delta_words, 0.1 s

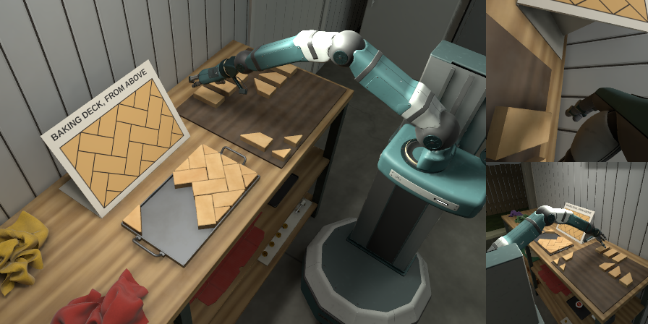R -100 1035 1274, -11 78 62, -99 -1 -16, 96, tips 15 -9 124, 21 100 126, 4 103 125. Base. Camera 1114, 2 76 65, 100 -3 0

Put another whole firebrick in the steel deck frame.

R down 7 near 7 tipaway 0 open 1t500500500i500502499m500500500 B500500500
